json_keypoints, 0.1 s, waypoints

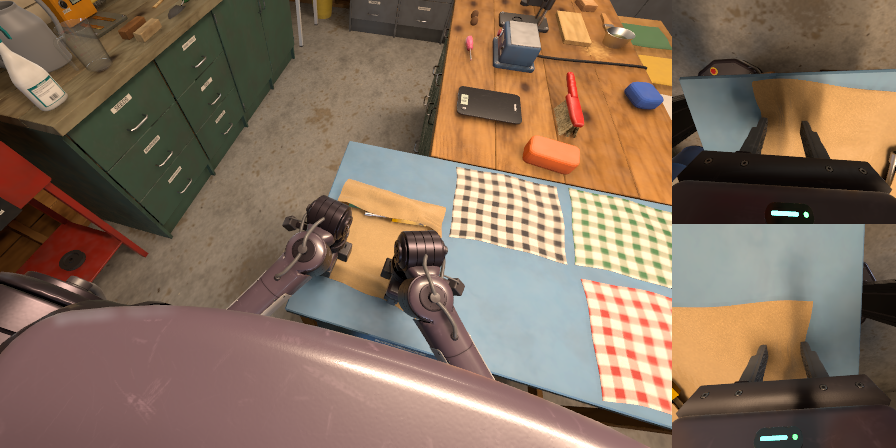R 346 -62 895, 0 0 -100, -99 14 0, 46. L 370 102 894, 0 1 -100, 99 -14 0, 47. Base. Camera 119 18 1518, 50 14 -86, 27 -96 0
{"right": {"points": [346.7, -62.1, 1014.8, 379.2, -66.3, 894.7, 313.4, -57.3, 894.9]}, "left": {"points": [370.5, 101.1, 1013.6, 403.5, 97.4, 893.6, 337.3, 106.6, 893.7]}, "base": [0.0, 0.0, 0.000]}

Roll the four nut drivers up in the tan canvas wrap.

{"right": {"points": [346.2, -62.3, 1012.8, 379.2, -66.2, 892.8, 313.4, -57.3, 892.8]}, "left": {"points": [370.1, 101.2, 1009.6, 402.0, 97.7, 889.7, 338.8, 106.3, 889.6]}}
